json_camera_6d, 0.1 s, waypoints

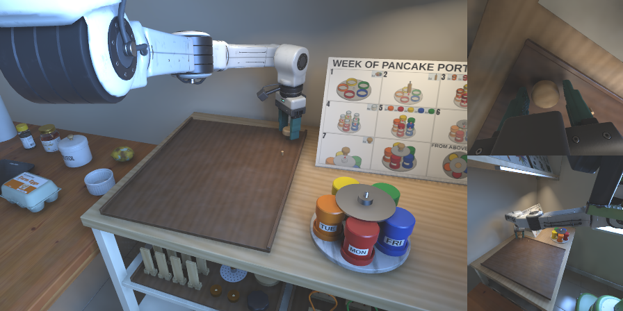R 173 -77 1024, 5 84 53, 40 47 -79, 54. Base. Camera 531, -5 -84 -54
{"arm": {"position": [0.173, -0.077, 1.024], "rotation": [0.916, -0.250, 0.315, 0.399, 0.474, -0.785], "gripper": 0.054}, "base": [0.000, 0.000, 0.000]}

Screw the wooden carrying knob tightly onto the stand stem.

{"arm": {"position": [0.173, -0.078, 1.024], "rotation": [0.916, -0.251, 0.315, 0.399, 0.474, -0.785], "gripper": 0.014}, "base": [0.000, 0.000, 0.000]}
